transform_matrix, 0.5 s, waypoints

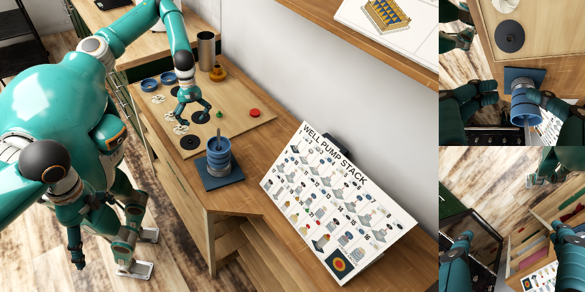R 254 -359 1135, 0 -1 -100, 0 100 -1, 126, tips 0 -75 146, 12 74 147, -12 74 147. L 378 166 962, 13 -30 -95, 88 47 -2, 41, tips 0 30 130, 12 -29 131, -12 -27 131. Base. Camera 558 -613 1730, -7 66 -75, 99 10 -1
right matrix: -1.000 0.003 0.001 0.254 0.003 1.000 -0.005 -0.359 -0.001 -0.005 -1.000 1.135; gripper: 0.126; thumb: 0.000 -0.075 0.146; index: 0.012 0.074 0.147; middle: -0.012 0.074 0.147
left matrix: -0.448 0.884 0.130 0.378 0.834 0.466 -0.295 0.166 -0.322 -0.024 -0.947 0.962; gripper: 0.041; thumb: 0.000 0.030 0.130; index: 0.012 -0.029 0.131; middle: -0.012 -0.027 0.131
base: 0.000 0.000 0.000

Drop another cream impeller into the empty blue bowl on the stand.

right matrix: -1.000 0.003 0.001 0.254 0.003 1.000 -0.006 -0.360 -0.001 -0.006 -1.000 1.135
left matrix: 0.115 0.990 -0.086 0.326 0.954 -0.134 -0.268 0.235 -0.277 -0.051 -0.960 0.923; gripper: 0.035; thumb: 0.000 0.027 0.129; index: 0.012 -0.026 0.130; middle: -0.012 -0.025 0.130
